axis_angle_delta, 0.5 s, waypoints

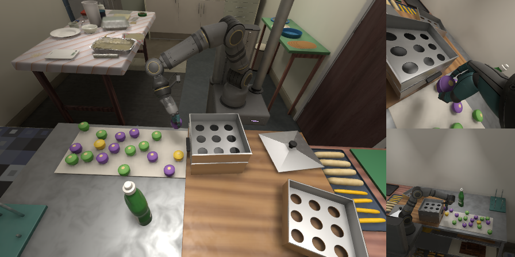R 351 -294 1048, -6 15 -99, 93 37 0, 26, tips 13 14 105, 13 68 105, 5 38 54. Base. Camera 864 -237 1554, -69 2 -73, -2 100 4

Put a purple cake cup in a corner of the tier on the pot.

position: 5.8 14.6 2.5; rotation: 0.02 0.01 1.00 17.2; gripper: 1.1; thumb: 0.0 0.7 -0.1; index: 0.0 -0.7 0.0; middle: 0.0 0.0 0.0
